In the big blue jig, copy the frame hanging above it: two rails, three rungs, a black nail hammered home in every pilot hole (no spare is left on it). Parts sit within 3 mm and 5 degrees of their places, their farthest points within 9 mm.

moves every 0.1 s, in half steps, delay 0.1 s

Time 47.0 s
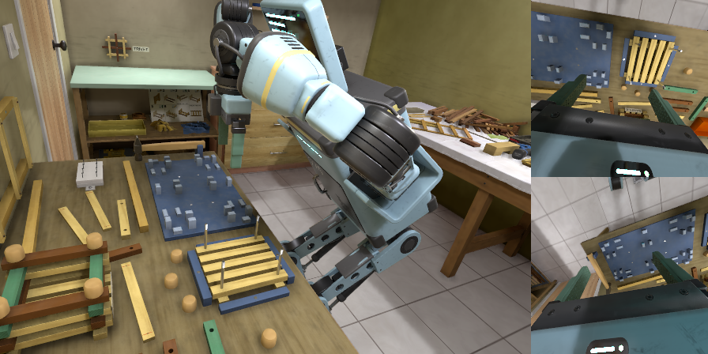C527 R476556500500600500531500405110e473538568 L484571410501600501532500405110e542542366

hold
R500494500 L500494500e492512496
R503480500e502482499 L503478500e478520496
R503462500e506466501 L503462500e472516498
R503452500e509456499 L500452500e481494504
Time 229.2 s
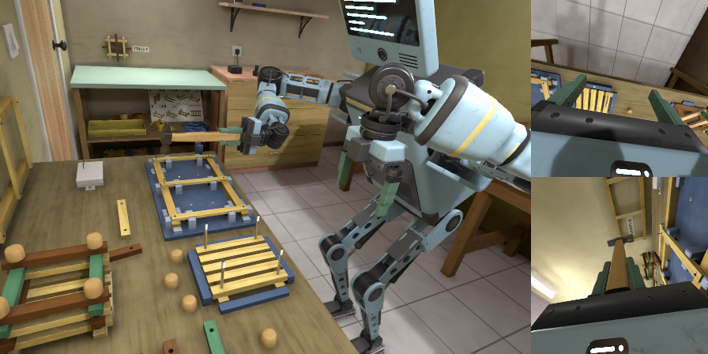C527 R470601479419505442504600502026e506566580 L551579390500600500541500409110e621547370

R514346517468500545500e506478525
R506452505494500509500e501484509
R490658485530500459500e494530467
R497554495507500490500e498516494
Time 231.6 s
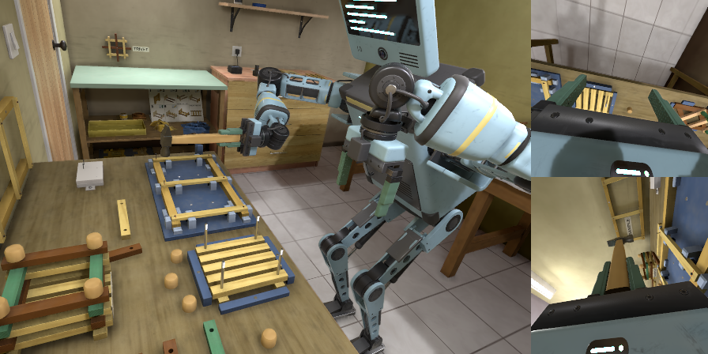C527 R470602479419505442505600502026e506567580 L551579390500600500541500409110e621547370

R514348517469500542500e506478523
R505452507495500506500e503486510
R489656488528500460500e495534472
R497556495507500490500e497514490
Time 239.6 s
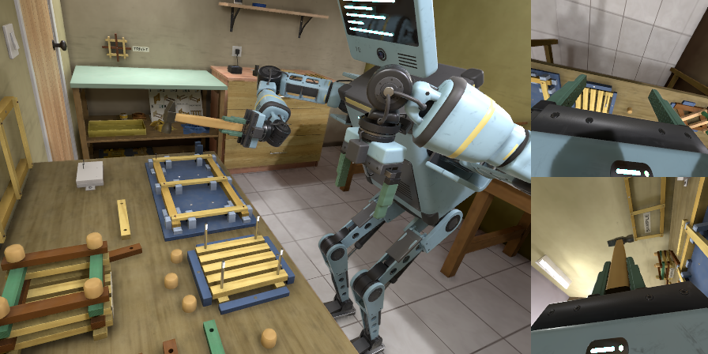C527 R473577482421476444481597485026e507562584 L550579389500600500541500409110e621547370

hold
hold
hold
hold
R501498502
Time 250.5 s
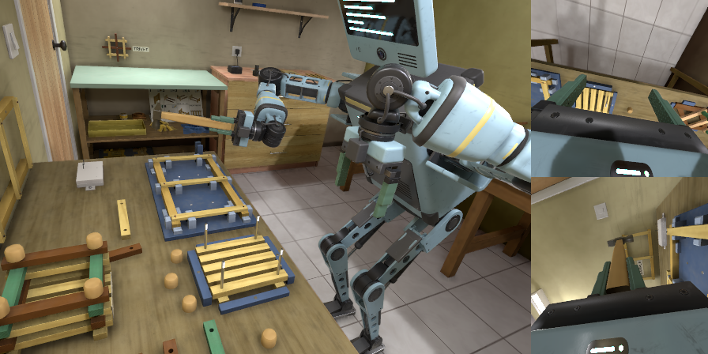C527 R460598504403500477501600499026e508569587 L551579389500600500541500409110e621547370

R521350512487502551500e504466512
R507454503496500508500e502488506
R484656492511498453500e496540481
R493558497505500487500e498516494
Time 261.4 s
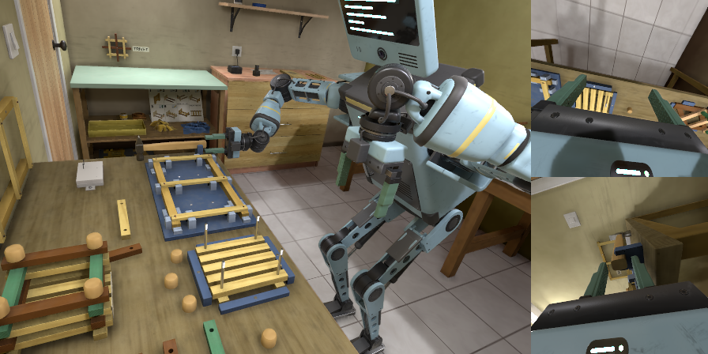C527 R455615533409499458500600499042e525574619 L550579389500600500541500409110e621547370

R564468528
R560452526
R547444521
R531454512
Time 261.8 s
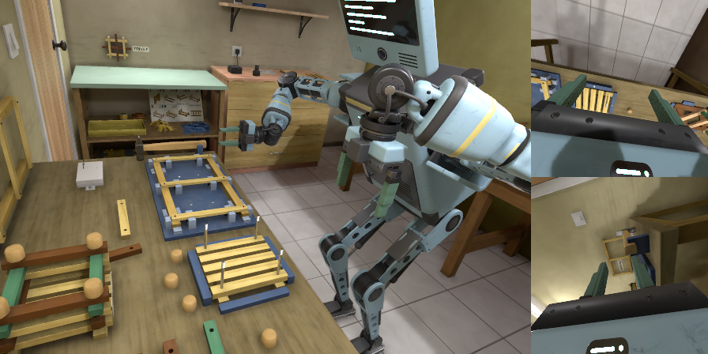C527 R468606539409499459500600499042e535572629 L550579389500600500541500409110e621547370

R517472507
R507488503
hold
hold
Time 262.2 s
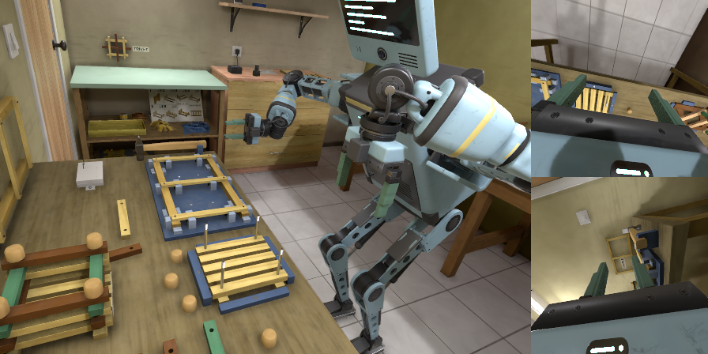C527 R470602540409499458500600499042e538571631 L550579389500600500541500409110e621547370

hold
hold
hold
hold
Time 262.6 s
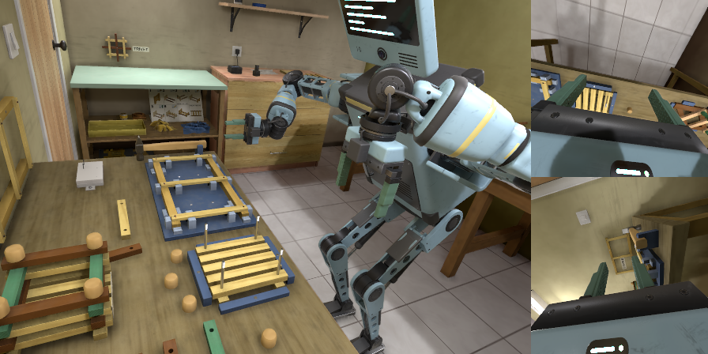C527 R470602540409499458500600499042e538571631 L550579389500600500541500409110e621547370

hold
hold
hold
hold
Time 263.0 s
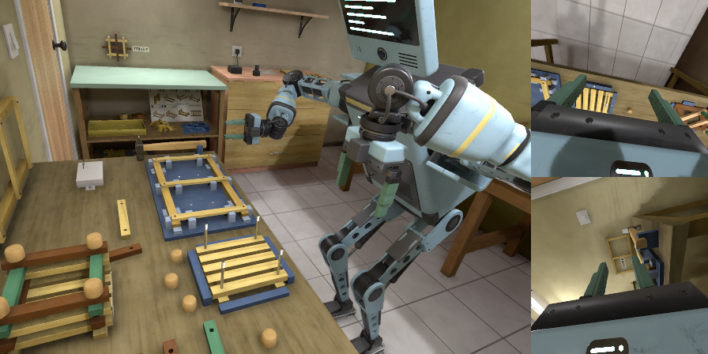C527 R470602540409499458500600499042e538571631 L550579389500600500541500409110e621547370

done
